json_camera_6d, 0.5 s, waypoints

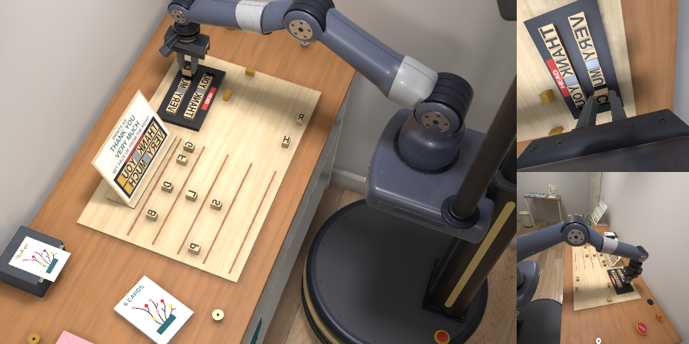R -190 -284 2029, -5 54 84, -95 -29 13, 24. Base. Camera 1617, 4 -55 -84
{"arm": {"position": [-0.190, -0.284, 2.029], "rotation": [-0.317, 0.788, -0.528, -0.947, -0.294, 0.131], "gripper": 0.024}, "base": [0.000, 0.000, 0.000]}

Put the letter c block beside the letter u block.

{"arm": {"position": [-0.188, -0.270, 2.048], "rotation": [-0.318, 0.787, -0.529, -0.939, -0.339, 0.060], "gripper": 0.015}, "base": [0.000, 0.000, 0.000]}
